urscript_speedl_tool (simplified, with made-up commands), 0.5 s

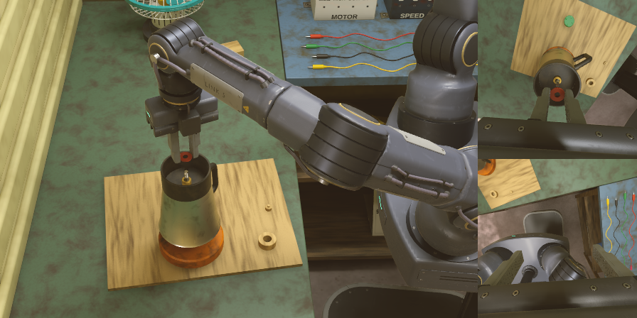R 229 653 1176, 0 100 0, 10 0 99, 110. L -92 847 876, 0 100 0, 91 0 41, 22. Base. Camera 1108, 0 70 71, 100 0 0

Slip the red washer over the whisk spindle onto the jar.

right: speedl(in_tool([0.000, 0.000, 0.000, 0.00, 0.00, 0.00]), a=5)
right: rq_move(0)
left: speedl(in_tool([0.000, 0.001, 0.067, -0.02, 0.01, 0.00]), a=5)
left: rq_move(209)
set_base([0.000, 0.000, 0.000])
